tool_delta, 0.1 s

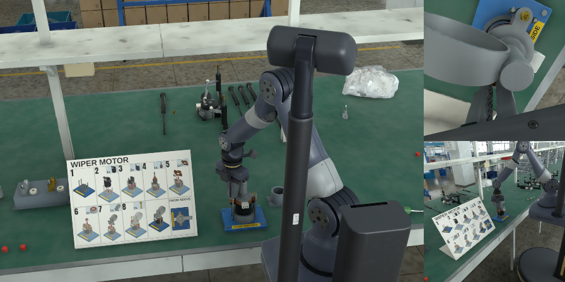R 48 1075 1388, 0 100 0, 73 0 -69, 8. Base. Camera 1200, -1 53 85, 100 2 0

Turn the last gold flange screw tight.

R500500500500499556492 B500500500
